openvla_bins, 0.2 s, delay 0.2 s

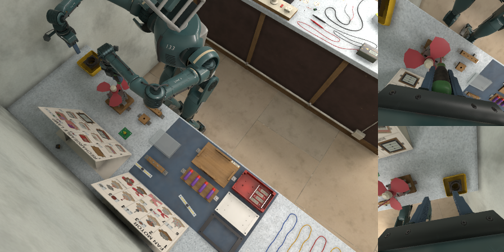R -602 -406 1411, 0 40 91, -76 -59 26, 56. L -366 -244 1385, 1 40 92, 92 36 -16, 29. Base. Camera 1422, 0 -40 -92

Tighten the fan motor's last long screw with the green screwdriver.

128 128 128 128 128 128 130 128 128 128 127 91 45 2 128 128 128
